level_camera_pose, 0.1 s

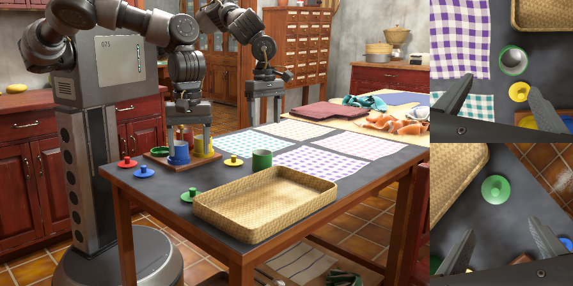R -68 297 881, 0 100 1, -99 0 -15, 75. L 147 268 1064, 3 100 -7, -88 0 -47, 78. Base. Camera 418, 0 30 95, 100 1 0
R483574470500600501401500485075 L537567516503600493412500453078 B500500500

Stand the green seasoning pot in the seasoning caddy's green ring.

R485579463500600500401500490075 L535573509504600492408500460078
